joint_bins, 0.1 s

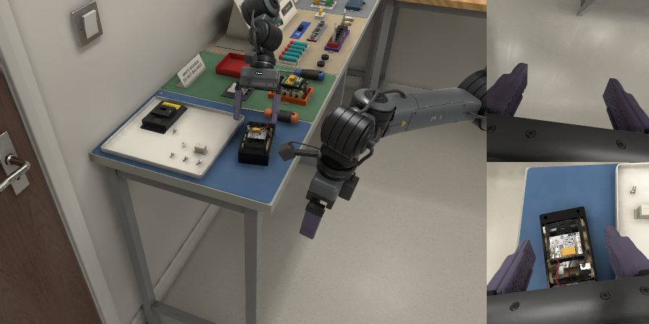R joints 47 67 -99 115 -5 -21 -118, 398 -205 96, 47 45 -76, 69 -72 0, 86. L joints 12 -5 -12 90 30 -100 100, 500 146 109, 5 -14 -99, -89 -46 2, 94. Torso joints 626. Base. Camera 954 566 742, -43 -64 -64, -82 57 -1

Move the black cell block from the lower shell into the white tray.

128 128 128 128 128 127 128 233 128 128 128 128 128 128 128 255 128 128 128 128
